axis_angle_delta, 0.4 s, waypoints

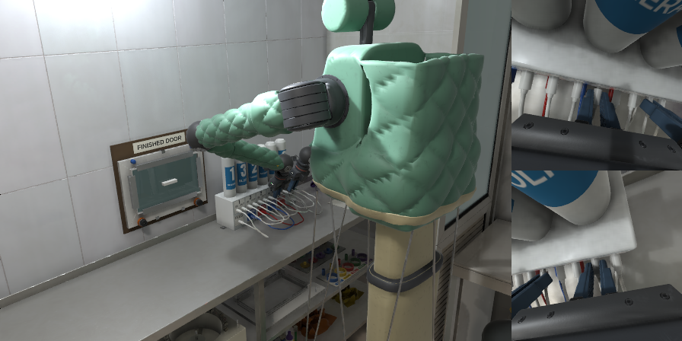R 724 -316 105, 39 20 -90, 9 -98 -17, 12. L 711 -205 108, 42 -12 -90, 8 -98 17, 12. Base. Camera -764 1077 880, 75 -59 -31, -63 -78 -4

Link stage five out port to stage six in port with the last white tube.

right position: 1.0 -0.1 0.2; rotation: 0.01 -0.96 -0.27 1.4; gripper: 0.0
left position: 1.1 0.1 -0.2; rotation: -0.07 -0.93 0.37 1.4; gripper: 0.0
base: 0.1 0.0 0.1
